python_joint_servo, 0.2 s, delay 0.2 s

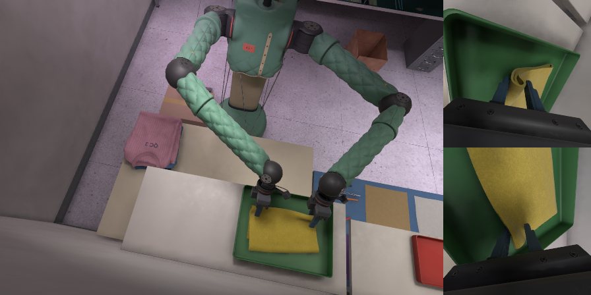R joints 111 7 -113 72 -95 63 -22, 997 130 432, 54 0 -84, 84 1 54, 30. L joints 101 49 -95 86 75 -67 -48, 995 353 434, 54 0 -84, 84 1 54, 32. Torso joints 730. Camera 1160 -27 1434, -38 -4 -93, -20 98 4
right.servo_j([1.939, 0.124, -1.971, 1.259, -1.650, 1.099, -0.383])
right.gripper.move(0.030)
left.servo_j([1.759, 0.848, -1.664, 1.507, 1.314, -1.175, -0.838])
left.gripper.move(0.032)
torso.move(0.730)

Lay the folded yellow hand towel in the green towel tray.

right.servo_j([1.940, 0.124, -1.962, 1.255, -1.626, 1.119, -0.400])
left.servo_j([1.764, 0.846, -1.660, 1.503, 1.339, -1.201, -0.850])
